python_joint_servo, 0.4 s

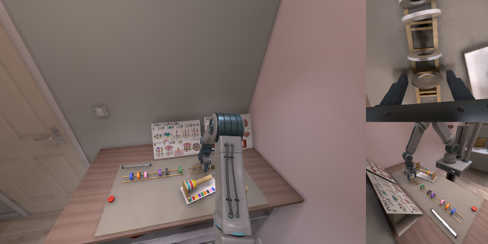R joints 15 40 3 102 -3 38 -100, 564 -115 41, 0 0 -100, -100 2 0, 66. Torso joints 542. Base. Camera 13 133 739, 85 -16 -50, -18 -98 0
arm.servo_j([0.259, 0.699, 0.046, 1.787, -0.047, 0.656, -1.738])
arm.gripper.move(0.066)
torso.move(0.542)
base.move(0.000, 0.000, 0.000)

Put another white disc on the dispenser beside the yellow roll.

arm.servo_j([0.259, 0.701, 0.046, 1.787, -0.047, 0.652, -1.737])
arm.gripper.move(0.049)
